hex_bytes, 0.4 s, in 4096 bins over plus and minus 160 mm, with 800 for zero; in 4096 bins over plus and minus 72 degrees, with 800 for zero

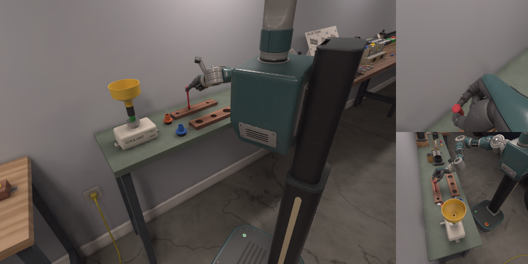R -74 423 1094, -78 58 23, 29 1 96, 4, tips 15 32 124, 16 59 125, 7 43 68, -10 40 60, -21 40 54. Base. Camera 1389, -3 54 84, 100 6 0

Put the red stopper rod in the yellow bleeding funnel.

8BB804773800800800FFF8008008008008008008018017E28018067EF7F68087DF800800800
